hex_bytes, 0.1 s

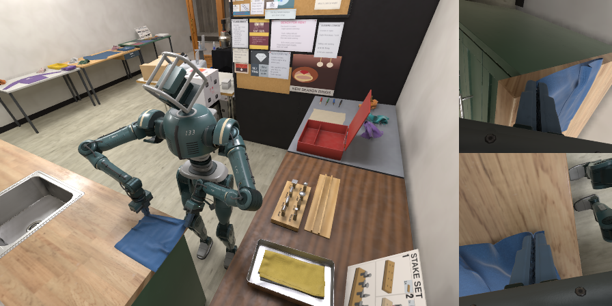R -500 925 729, 0 100 0, 48 0 88, 3. L -273 927 652, -43 72 -55, -34 -69 -64, 2. Base. Camera 1005, -4 61 79, 100 7 0

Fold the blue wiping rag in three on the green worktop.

7FD7F67CA800800800F6E7F98477D081E8027FEFFF800800800
